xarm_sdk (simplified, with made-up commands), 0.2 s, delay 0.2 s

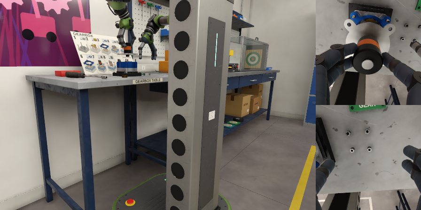R 421 -246 964, 0 0 -100, 1 -100 0, 102, tips 0 -60 145, 12 59 147, -12 59 147. L 417 -81 1028, -2 -1 -100, 4 -100 0, 33, tips 0 26 145, 12 -24 146, -12 -25 146. Base. Camera -521 670 918, 67 -72 -20, -73 -68 1
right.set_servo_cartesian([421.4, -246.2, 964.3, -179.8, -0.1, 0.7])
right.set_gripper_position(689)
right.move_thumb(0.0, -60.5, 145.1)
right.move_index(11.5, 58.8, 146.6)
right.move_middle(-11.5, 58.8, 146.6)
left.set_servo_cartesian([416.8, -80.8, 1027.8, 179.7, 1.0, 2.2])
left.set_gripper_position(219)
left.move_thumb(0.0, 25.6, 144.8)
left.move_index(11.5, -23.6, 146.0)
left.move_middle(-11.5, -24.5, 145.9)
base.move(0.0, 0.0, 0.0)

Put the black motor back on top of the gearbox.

right.set_gripper_position(690)
right.move_thumb(0.0, -60.9, 145.0)
right.move_index(11.5, 59.9, 146.4)
right.move_middle(-11.5, 59.8, 146.5)
left.set_servo_cartesian([422.1, -81.3, 1021.5, 179.8, 1.0, 2.2])
left.set_gripper_position(121)
left.move_thumb(0.0, -2.2, 133.4)
left.move_index(11.5, -2.4, 138.7)
left.move_middle(-11.5, 0.5, 135.9)
base.move(0.1, 0.0, 0.0)
